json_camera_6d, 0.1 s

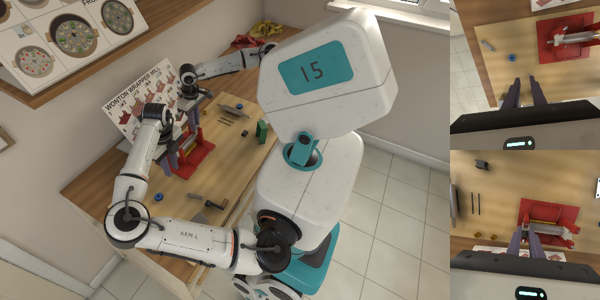R -132 -107 1111, 0 64 77, -52 66 -55, 18. L -189 68 887, 0 64 77, 52 -66 55, 26. Base. Camera 1773, 0 -64 -77
{"right": {"position": [-0.132, -0.107, 1.111], "rotation": [0.854, 0.395, -0.338, -0.520, 0.655, -0.548], "gripper": 0.018}, "left": {"position": [-0.189, 0.068, 0.887], "rotation": [-0.856, -0.399, 0.327, 0.516, -0.659, 0.548], "gripper": 0.026}, "base": [0.000, 0.000, 0.000]}

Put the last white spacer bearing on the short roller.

{"right": {"position": [-0.132, -0.096, 1.124], "rotation": [0.854, 0.396, -0.336, -0.520, 0.655, -0.549], "gripper": 0.009}, "left": {"position": [-0.189, 0.068, 0.886], "rotation": [-0.856, -0.399, 0.327, 0.516, -0.659, 0.548], "gripper": 0.026}, "base": [0.000, 0.000, 0.000]}
